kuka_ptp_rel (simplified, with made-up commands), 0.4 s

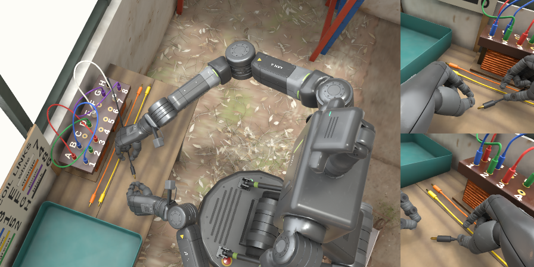R joints 69 21 -80 81 56 -42 47, 562 51 51, -9 37 -92, 92 39 6, 5, tips 16 33 125, 16 61 126, 6 43 74, -10 40 66, -21 39 59. L joints 27 42 -48 119 0 -60 116, 503 131 58, 44 -59 -67, -81 -58 -2, 0, tips 15 -41 124, 17 -52 126, 7 -44 68, -10 -41 60, -21 -41 54. Torso joints 257. Base. Camera 341 439 1509, 1 -35 -94, -94 -32 10

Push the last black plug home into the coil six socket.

R: PTP_REL {A1 0.02, A2 0.00, A3 0.01, A4 0.07, A5 -0.06, A6 -0.06, A7 0.07}
L: PTP_REL {A1 -0.91, A2 -1.96, A3 -0.36, A4 -2.98, A5 -2.00, A6 2.04, A7 0.74}
